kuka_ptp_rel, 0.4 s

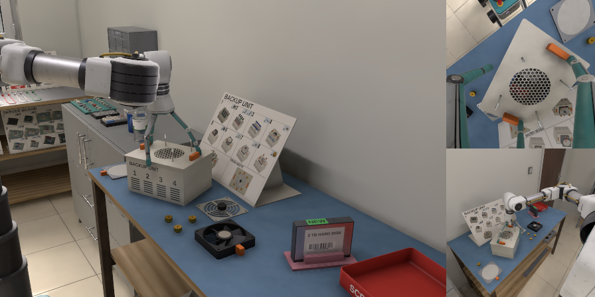R joints 83 47 -92 120 80 -85 45, 515 -152 954, 3 2 -100, 88 47 3, 175, tips 0 -76 200, 98 56 193, -98 56 193. Torso joints 420. Base. Camera -35 -1371 1463, 50 79 -35, 85 -53 1

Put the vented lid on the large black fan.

PTP_REL {A1 -0.03, A2 0.27, A3 0.03, A4 0.28, A5 -0.03, A6 0.00, A7 0.01}
SET_index({index_x -2.1, index_y -3.1, index_z 0.7})
SET_middle({middle_x 0.4, middle_y -3.4, middle_z 1.4})
